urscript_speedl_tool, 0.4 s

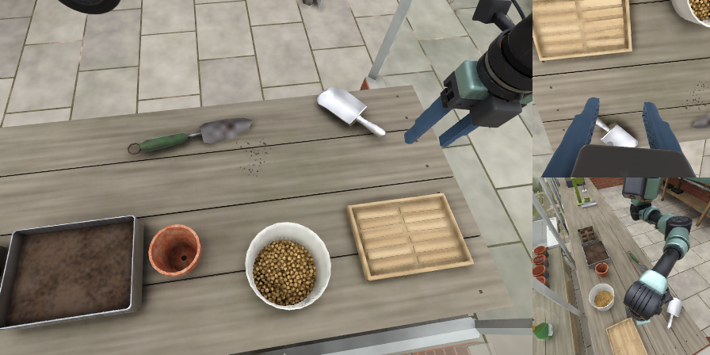R 252 382 258, -7 99 9, -100 -7 4, 44. Camera 693, 2 90 44, 100 -2 0

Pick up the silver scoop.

speedl(in_tool([-0.152, -0.070, 0.140, -0.08, -0.08, -0.61]), a=5)
rq_move(115)
